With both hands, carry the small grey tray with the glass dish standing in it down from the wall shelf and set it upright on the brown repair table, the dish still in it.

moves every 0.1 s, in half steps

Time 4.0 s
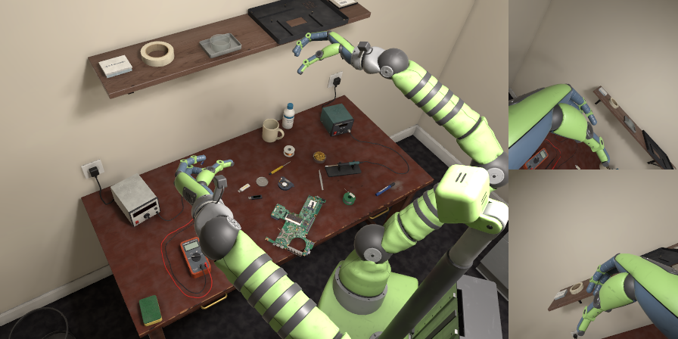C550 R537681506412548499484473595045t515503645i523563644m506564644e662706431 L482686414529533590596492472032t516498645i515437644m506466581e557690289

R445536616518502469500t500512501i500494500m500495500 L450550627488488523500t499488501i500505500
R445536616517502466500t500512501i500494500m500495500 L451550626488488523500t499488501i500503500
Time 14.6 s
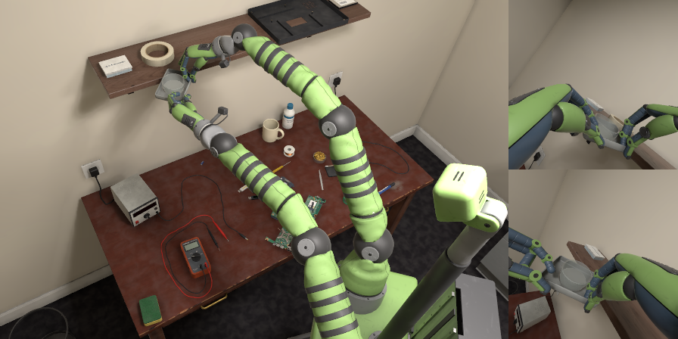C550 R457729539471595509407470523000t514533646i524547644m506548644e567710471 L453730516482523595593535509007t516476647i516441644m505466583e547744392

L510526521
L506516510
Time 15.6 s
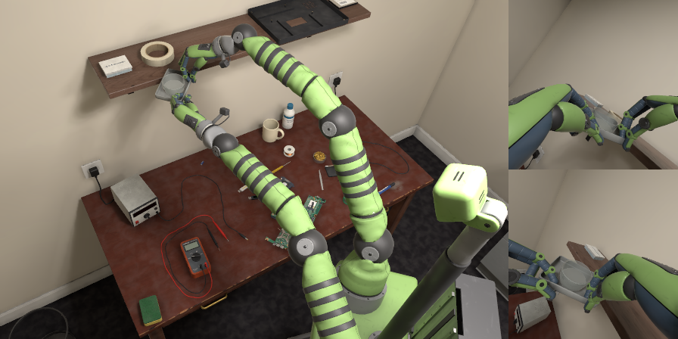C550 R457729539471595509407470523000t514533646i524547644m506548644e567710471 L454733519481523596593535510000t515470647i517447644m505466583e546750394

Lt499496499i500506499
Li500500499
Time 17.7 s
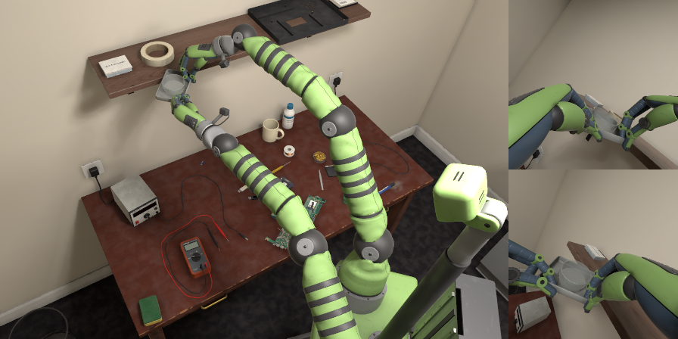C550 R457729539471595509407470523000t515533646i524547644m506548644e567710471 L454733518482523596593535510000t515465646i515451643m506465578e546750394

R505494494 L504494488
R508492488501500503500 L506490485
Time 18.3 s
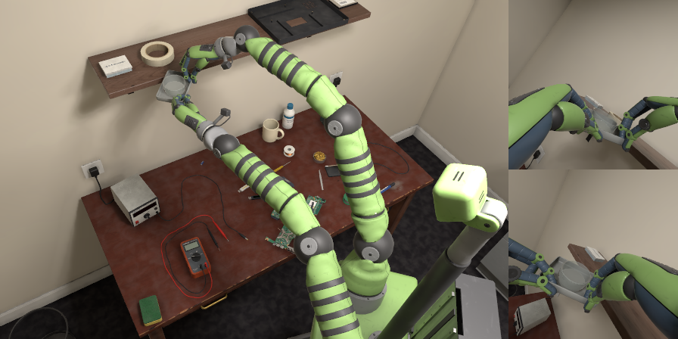C550 R459728537469595510408467522000t515533646i524547644m506548644e571707469 L455731516482523596593535510000t515466646i515451643m506465578e550744392

R516492474501500507500 L516492470497500501500
R516496474 L516494470496500500500
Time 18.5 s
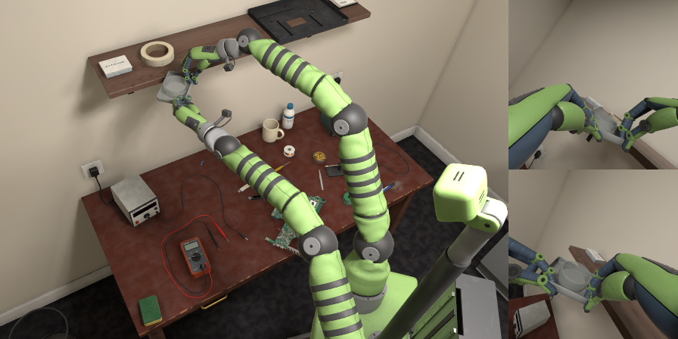C550 R460727535467594510409465522000t515533646i524547644m506548644e575705468 L456731514482523596593535510000t516465646i515451643m507465578e551740391

R513498475499500502500 L512496472
R511500479497500501500 L510500476496500498500
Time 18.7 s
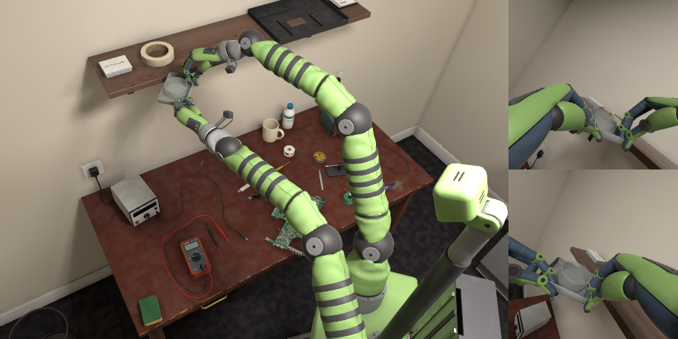C550 R461727533466594510409465522000t515533646i524547644m506548644e577703467 L457730512482524595593535509000t516465646i515451643m507465578e553736389

R508500484 L508500480496500498500
R506500489498500499500
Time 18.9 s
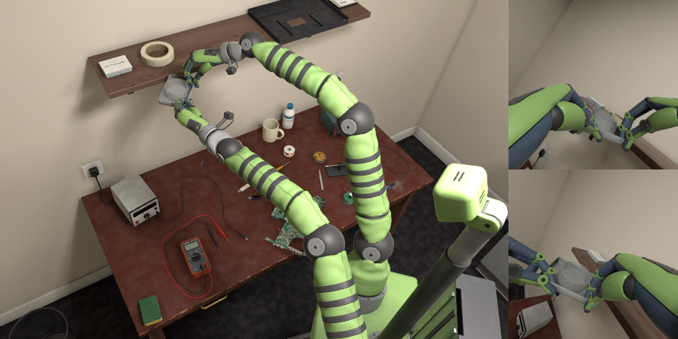C550 R461728531466594509409465522000t515533646i524547644m506548644e578703467 L457731511482525595594534509000t515465646i515451643m507465578e554734388

hold
hold
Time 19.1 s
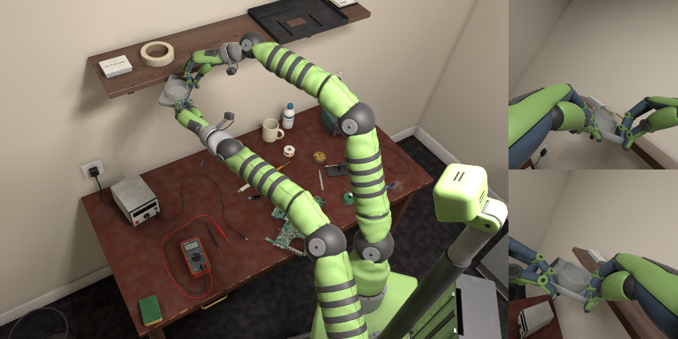C550 R461728531466594509409465522000t515533646i524547644m506548644e578703466 L458731510482526595594534509000t516465646i515451643m507465578e554733387

Lt499482498i503517492m500500496
hold
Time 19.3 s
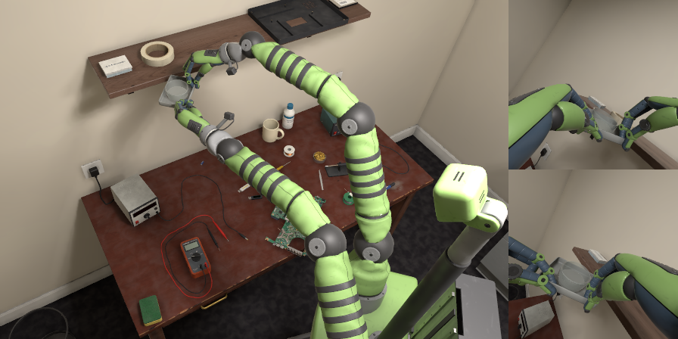C550 R461728531467594508409466523000t515533646i524547644m506548644e578703466 L458731510482526595594534509000t515465646i516451643m507465577e554733387

hold
R503496495 L503498490
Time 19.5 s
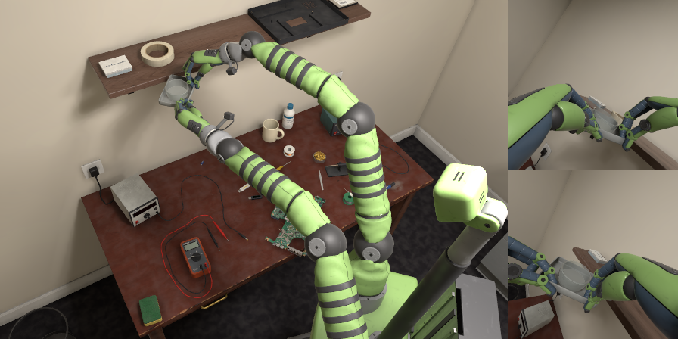C550 R461728531467594508409466523000t515533646i524547644m506548644e578703466 L458731510482526595594534509000t516465646i517451644m506465577e554733387

R503500490498500499500 L505500487498500499500
R504506484496500498500 L506502480
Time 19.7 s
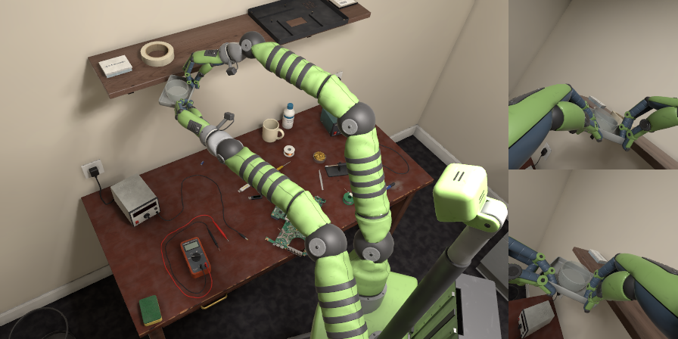C550 R461728531467594508409466523000t515533646i524547644m506548644e578702466 L458731510482526595594534509000t516465646i517451644m506465577e554732387

R505512478495500497500 L504508475495500497500
R502526470495500497500 L502522465493500496500
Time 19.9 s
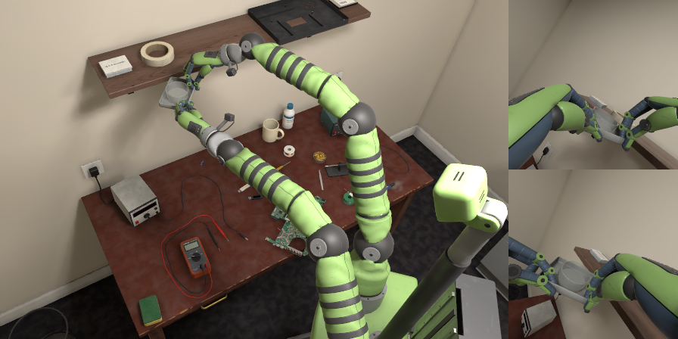C550 R462729529467594507409467523000t515533646i524547644m506548644e579702466 L458732508482528594594533508000t516465646i517451644m506465577e555731386

R498542461493500496500 L498536456491500495500
R489570452493500496500 L489562447487500495500
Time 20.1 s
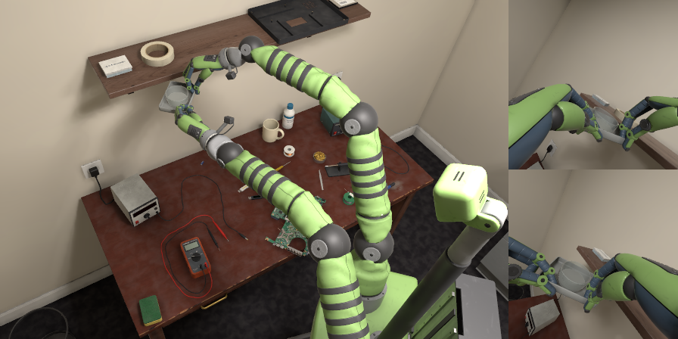C550 R461732526468595505408468523000t515533646i524547644m506548644e580701465 L458734506482530594594532508000t516465646i517451644m506465577e555727383

R482592443 L481584441484500496500
R472608441496500498500 L473602439483500498500
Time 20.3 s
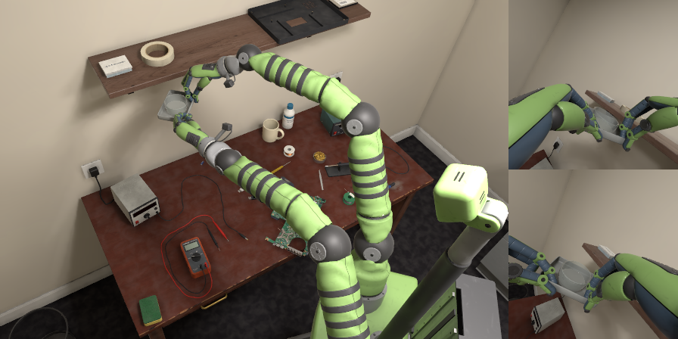C550 R460739522469595503408469524000t515533646i524547644m506548644e581701465 L456741501482534592595531507000t516465646i517451644m506465577e554724380

R466614440 L467610438485500499500
R461618440 L461614440485498499500
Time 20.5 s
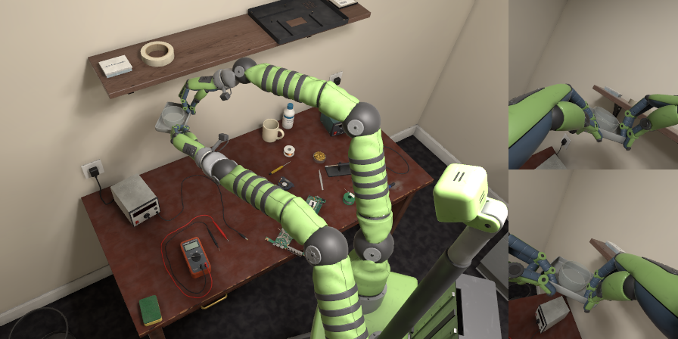C550 R457748518469595503408470524000t515533646i524547644m506548644e581701464 L454750497482538591595531506000t516465646i517451644m506465577e550722377

R459620440500502500500 L459616440485498499500
R458620442 L458618442485498499500
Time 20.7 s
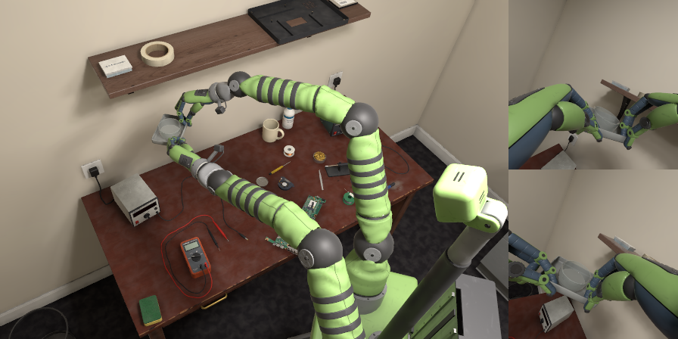C550 R454758513470595503408470525000t515533646i524547644m506548644e579701464 L450759492482542589595531505000t516465646i517451644m506465577e547721375

R456620441 L456616441485500499500
R456618441 L454618440485500499500
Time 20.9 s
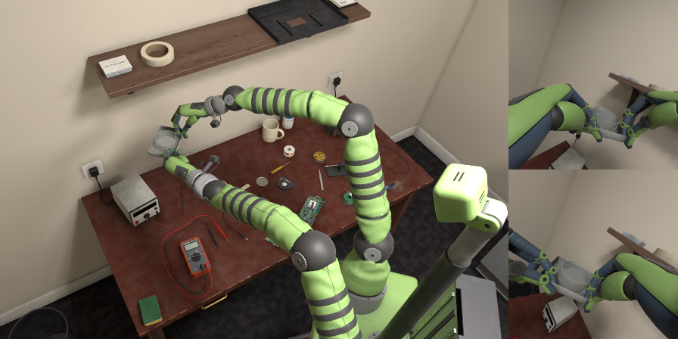C550 R450768509470595503408470525000t515533646i524547644m506548644e576702464 L447769488481545587595531504000t516465646i517451644m506465577e543722374

R456618441 L454616440485498499500
R456616441 L454616440485498499500
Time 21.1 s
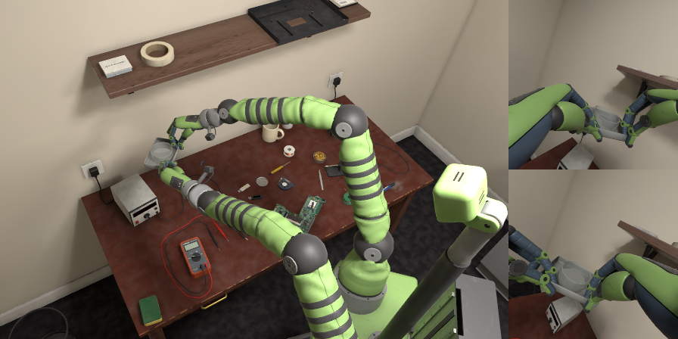C550 R446778504470595503408470525000t515533646i524547644m506548644e572704465 L443779483481549585595531503000t516465646i517451644m506465577e538723373

R456616441 L454616440485498499500
R455616439 L455616439487498500500
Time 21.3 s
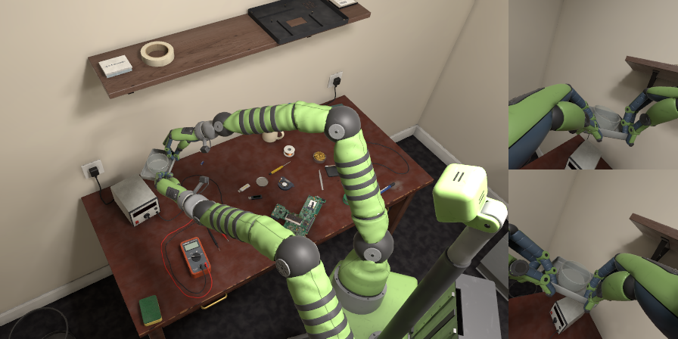C550 R443787500470595503408470525000t515533646i524547644m506548644e567706465 L439788479481552583595531502000t516465646i517451644m506465577e534725372

R455616439500498500500 L457616440487498500500
R456616437 L458616438487498500500
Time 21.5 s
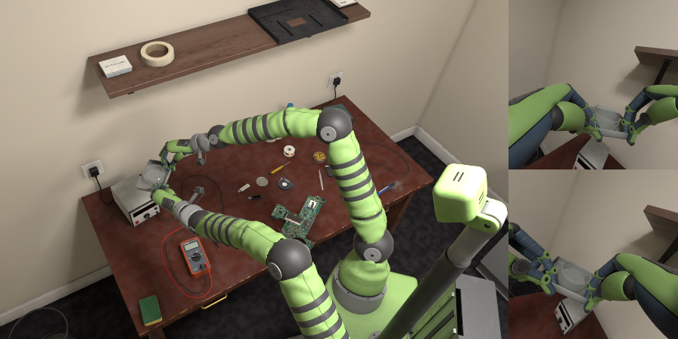C550 R439797495470595503408470525000t515533646i524547644m506548644e562709466 L435798474481555581595531502000t516465646i517451644m506465577e529728372

R457616440 L457616440487498500500
R460616439 L460616439489496499500
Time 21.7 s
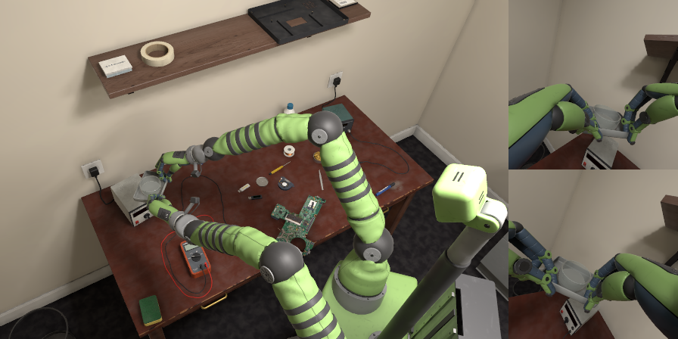C550 R435806491470595502408470524000t515533646i524547644m506548644e557713466 L432807470480558579595531501000t516465646i517451644m506465577e525731372

R460616439500498500500 L460618439489496499500
R462618438e429568515 L462616438491496500500e455558508
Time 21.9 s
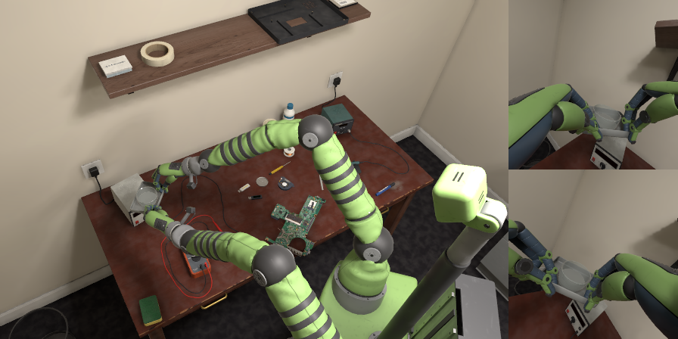C550 R432816486470595502408470524000t515533646i524547644m506548644e551717467 L428817465480561577595530502000t516465646i518451644m506465577e521735372

R462618438502496501500e428574517 L464618439491496500500
R464618439e429580515 L467618438493496501500
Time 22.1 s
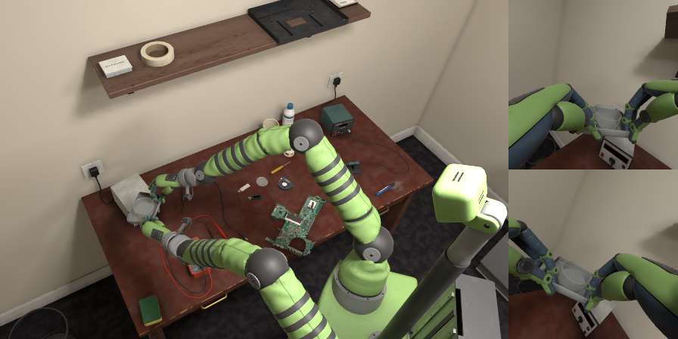C550 R428826481470595502407471523000t515533646i524547644m506548644e545722468 L425827460479563575595530502000t516465646i518451644m506465577e518740372

R466618440499496502500e430582509 L469618439494494499500
R468620441499494502500e431588507 L470620440496494500500
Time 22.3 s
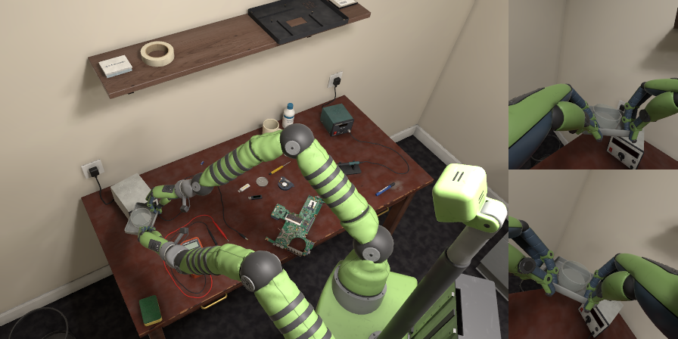C550 R425836476470595502407470522000t515533646i524547644m506548644e539729469 L423837455478564574595530502000t516465646i518451644m506465577e514745373

R469620443e434592506 L472622441497494501500
R472622445500494500500 L476624442497494501500
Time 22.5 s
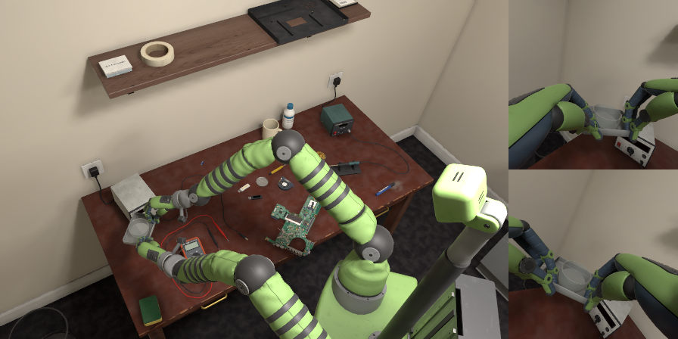C550 R423846472470595501407470521000t515533646i524547644m506548644e534735469 L420847451477565573595530504000t516465646i518451644m506465577e511751373

R474624446500494500500 L479626444499494502500
R480626451502492501500m500492495 L485626450500492500500
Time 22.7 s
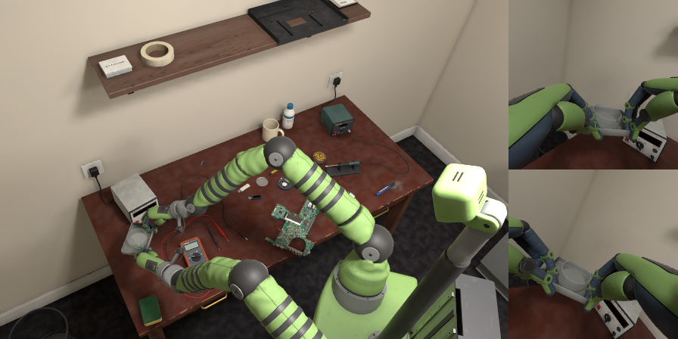C550 R420856467470595501406471519000t515533646i524547644m506548644e529743469 L418857446476565572595530505000t516465646i518451644m506465577e508758373

R483624460501492503500 L489626456500492500500
R488614467 L495616466500492500500e480600508
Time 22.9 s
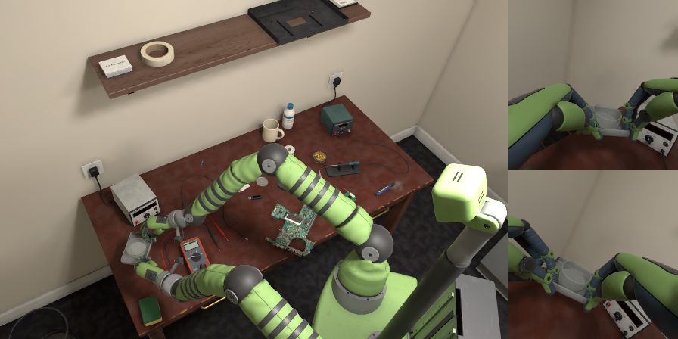C550 R419866464470595500406470517000t515533646i524547644m506548644e525752470 L417867443474565572595530507000t516465646i518451644m506465577e505766373

R492600476499494502500 L498602474e488594510
R497578485 L500580482e495574506
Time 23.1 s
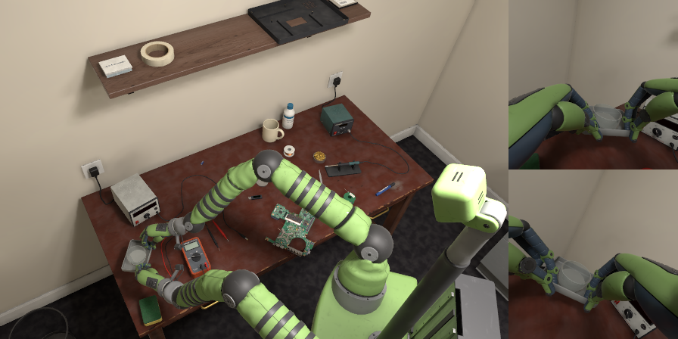C550 R418875462470595500406470516000t515533646i524547644m506548644e523759470 L416876441473565571595530509000t516465646i518451644m506465577e504773374

R500558491 L501560489
R503536495 L501536494499498502500
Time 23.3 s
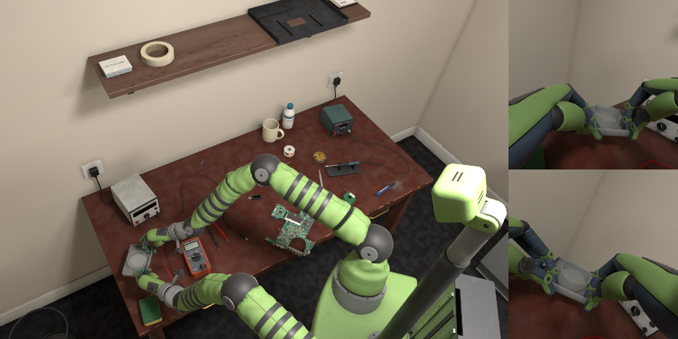C550 R417881461470595499406470515000t515533646i524547644m506548644e522764471 L416882440473565571595530509000t516465646i518451644m506465577e503778374

hold
hold
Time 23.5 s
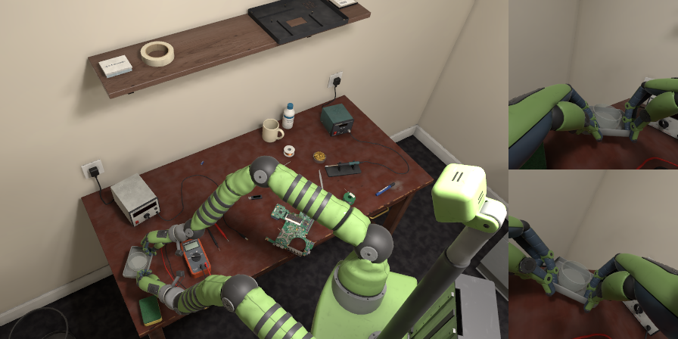C550 R417883461469595499406470515000t515533646i524547644m506548644e521766471 L416884440472565571595530510000t516465646i518451644m506465577e503781375

R501498498
Lt500482498m500500496
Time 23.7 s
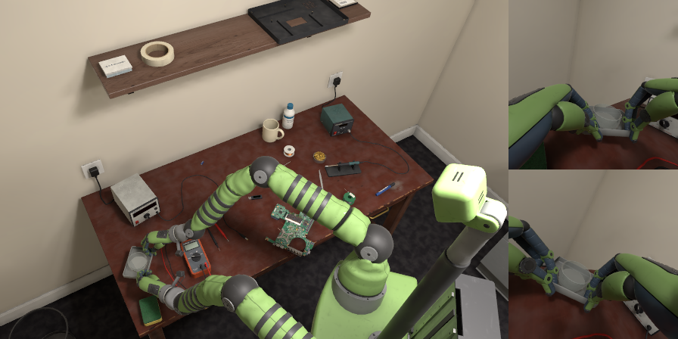C550 R417883461469595499406470515000t515533646i524547644m506548644e521767471 L416884440472565571595531510000t516465646i518451644m506465577e503781375

hold
R501500498 L502502496
R503506499 L503510499
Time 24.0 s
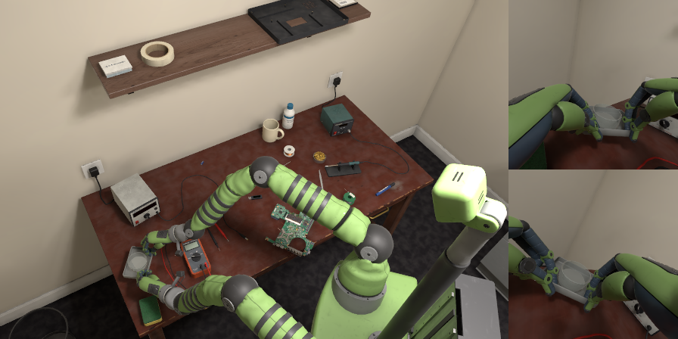C550 R417883461469595499406470515000t515533646i524547644m506548644e521767471 L416884440472565571595531510000t516465646i518451644m506465576e503781375

R502516501503500499500 L503518499501500498500
R504524502 L502526501i500517492m501500496
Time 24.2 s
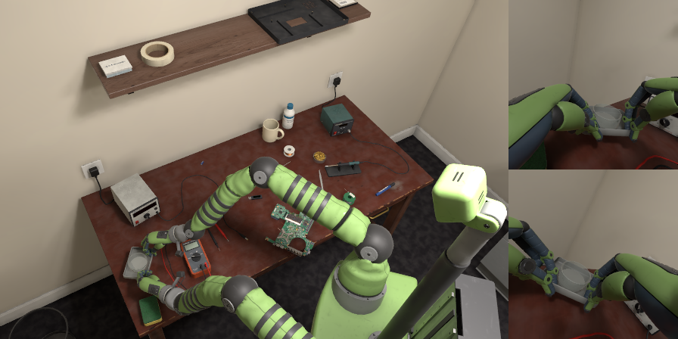C550 R417885461470595499406470515000t515533646i524547644m506548644e521768471 L416886440472565571595530510000t516465646i518451644m506465575e503782375

R502532501 L502532501
R501536503 L502540501
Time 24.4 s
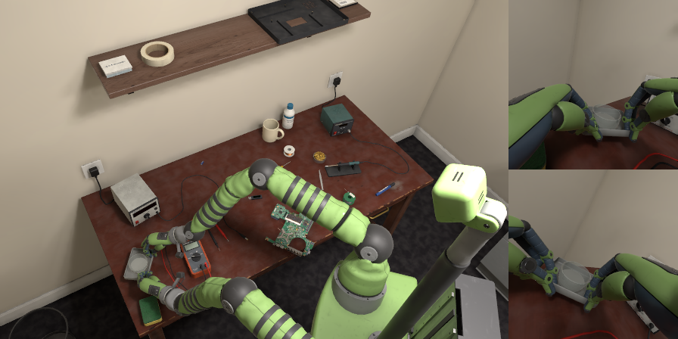C550 R417887461470595500406470515000t515533646i524547644m506548644e520770471 L416888440472565571595530510000t515465646i516451643m507465575e503785375

R504538502 L503542499
R504534502 L501536498502500501500
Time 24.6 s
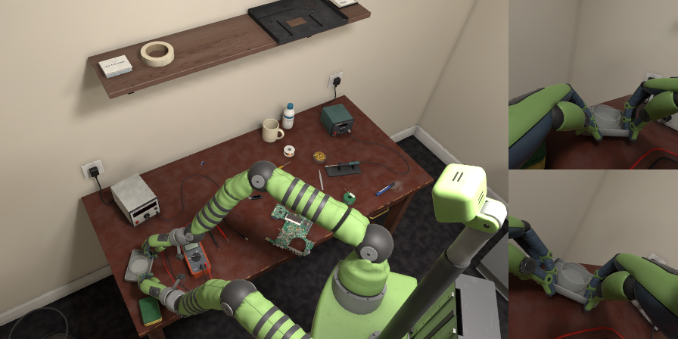C550 R417891461470595500406470515000t515533646i524547644m506548644e520773471 L416892441472565571595530510000t515465646i515451643m507465575e503788374

R502528501 L501530498
R502522501 L502524496
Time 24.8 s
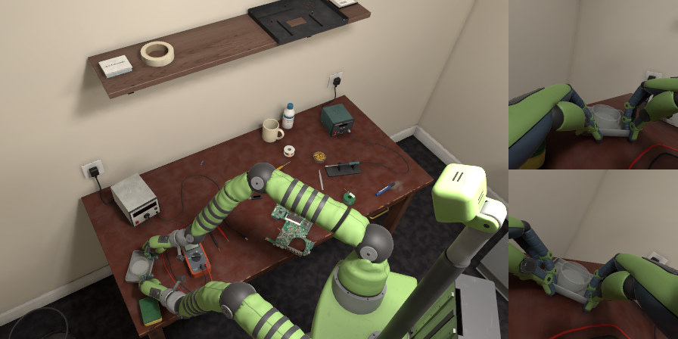C550 R418894462470595500406470515000t515533646i524547644m506548644e519775471 L416895441473564572595530510000t515465646i515451643m507465575e502791374

R501514498 L502516496
hold
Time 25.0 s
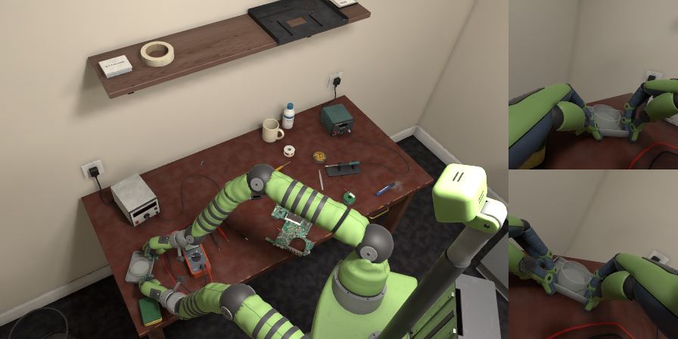C550 R417895462470595500406470515000t515533646i524547644m506548644e519777471 L416896441472564572595530510000t516465646i515451643m507465575e502793374

hold
hold
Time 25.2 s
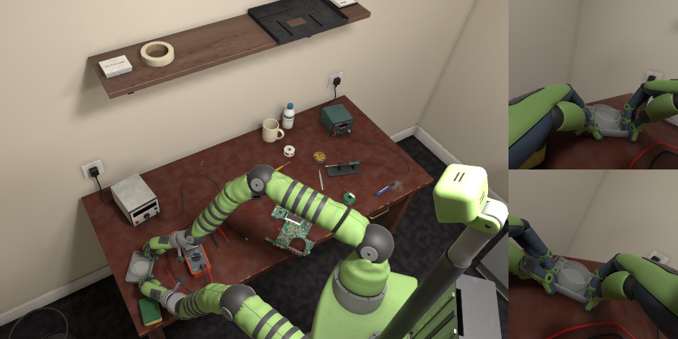C550 R417895462470595500406470515000t515533646i524547644m506548644e519777471 L416896441472564572595530510000t516465646i515451644m507465575e502793374

R503500499 L502504496
R503498499t502514499i497492497m499494498 L502500496t499487499i502513495m500500497
Rt501505500i499497499m500498499 Lt500496500i501504499m500500499
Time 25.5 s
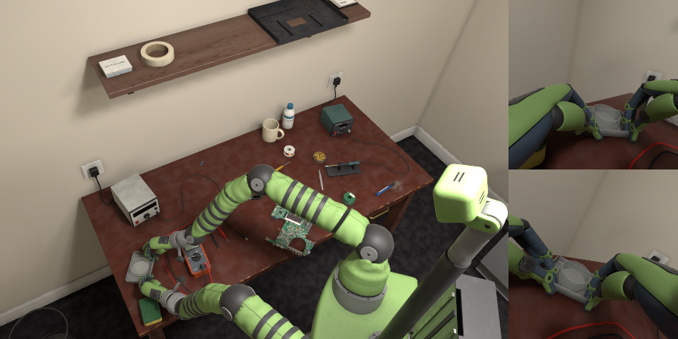C550 R417895462470595500406470515000t515533646i523547644m506548644e519777472 L416896441472564572595530510000t516465646i515451644m507465575e502793374

Rt500499500i500501500m500501500 Lt500501500i500499500m500500499
Rt500498500 Lt500502500m500500499
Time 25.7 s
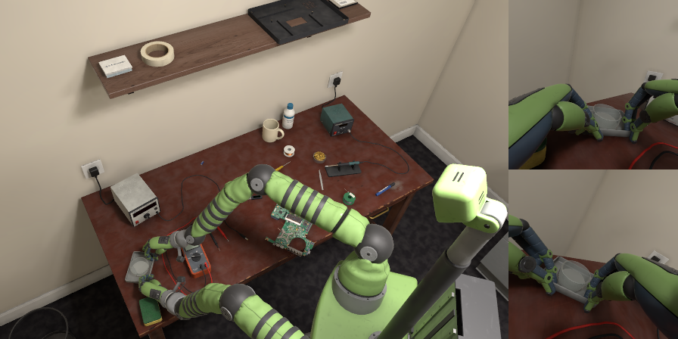C550 R417895462470595500406470515002t515532646i524549645m506550644e519777472 L416896440472564572595530510000t517465646i515449644m507465575e502793374

Rt500498500i500501499m500501499 Lt499503500i499499499m500500499
Rt500497500i500502499m500502499 Lt499504500i500498499
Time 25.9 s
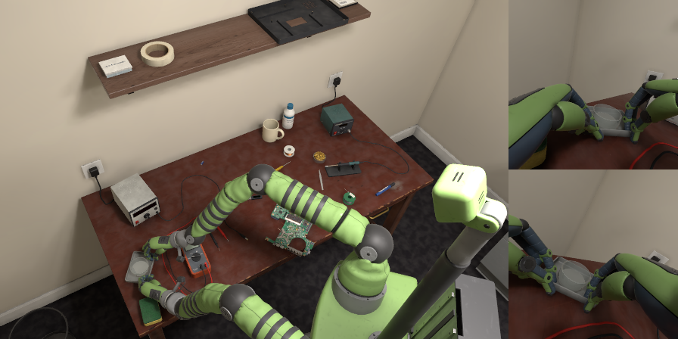C550 R417895462470595500406470515003t515532646i524549644m506551644e519777472 L416896440472564572595530510000t518465646i515448644m506465575e502793374

Rt500493500i500506499m500506499 Lt498509501i500495500m500501500
Rt500492501i500508500m500506500 Lt497514501i500491500m500501502
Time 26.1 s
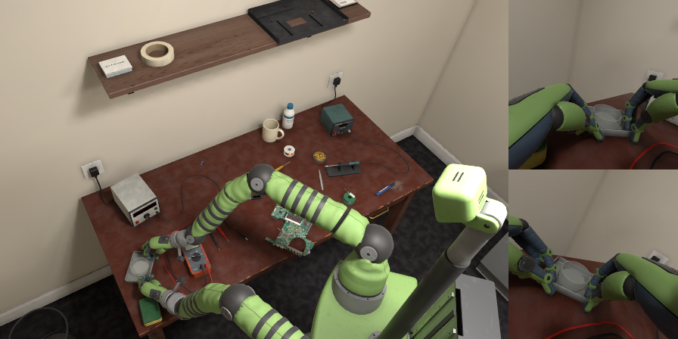C550 R417895462470595500406470515008t515530646i524553644m506554643e519777472 L416896440472564572595530510000t518467646i515445644m506466576e502793374

Rt499491500i499505500 Lt496515501i500494500m500501504
R502500496t499492500m500501500 Lt495514500i500498500
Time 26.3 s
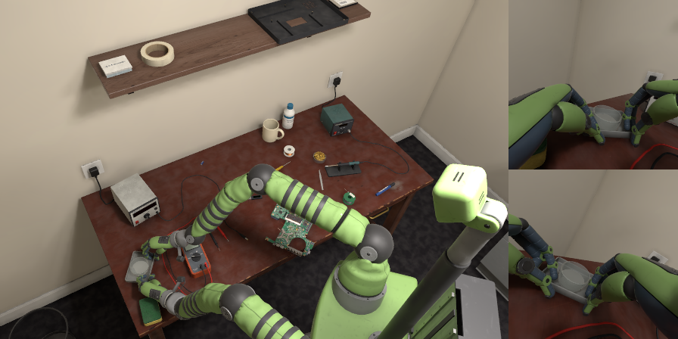C550 R417895462470595500406470515014t515527647i523557644m506556644e519777472 L416895440472564572595530510004t518472647i515440644m506467578e502792374

R502500496t499492500i500499500 L504500500t495513499m500500503
R502492496i500499500m500499500 L505494498t494512499
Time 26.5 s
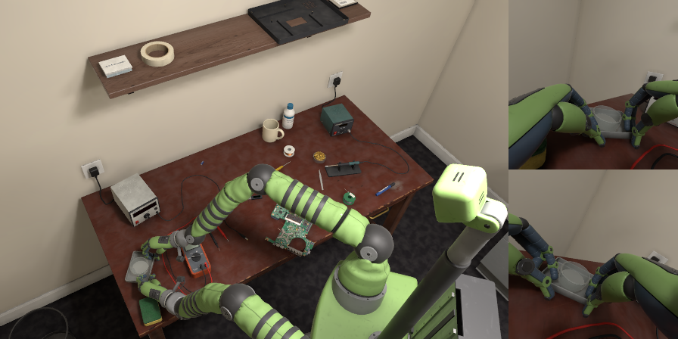C550 R417894462470595500406470515016t515525647i523556644m506556643e519776472 L416895440472564572595530510006t517475647i515441644m506467580e502792374

R504478497t499489499i500503500m500503500 L506482497t494515498i500498500
R504460500t500483499i500509500m500509500 L506462492t494520497i500492500m500499502
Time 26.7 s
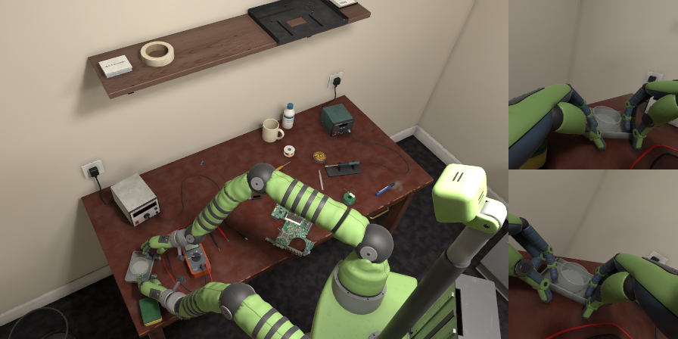C550 R418893462470595500406470515024t514518646i523557644m506558643e519776472 L416894440472564572595530510014t515482647i515440644m506468580e502791374

R507438504t500481498i500515500m500515500 L508442488t496523496i500489500
R513420509t500492499 L511418479500500500500t499510498i500491500e504418502
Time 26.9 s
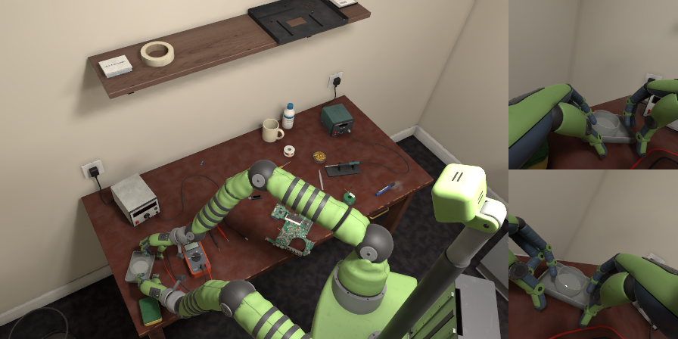C550 R418888462470595500406470515045t515507646i523567644m506567643e520772472 L417889439472564572595530510027t514492646i515432644m506468581e502787374

R520408517t500501500 L517406471t501502499e507402499
R531400527 L524398463t501497499e512390495
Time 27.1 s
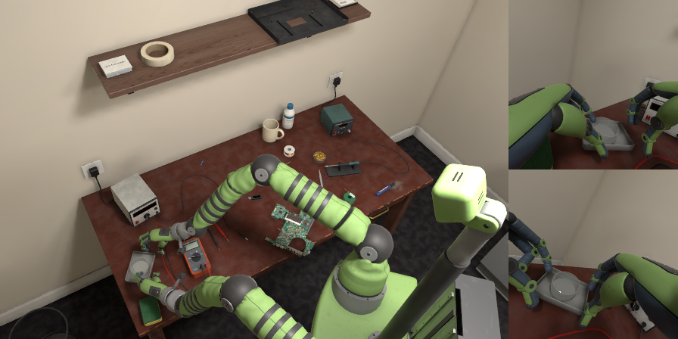C550 R420881464470595500406470515047t515509646i523571644m506571643e522766473 L418882437472564572595530510027t516490646i515429644m506467582e503779374

R538400535 L529400457t500499499e511390488
R541410539 L532410456e511400483
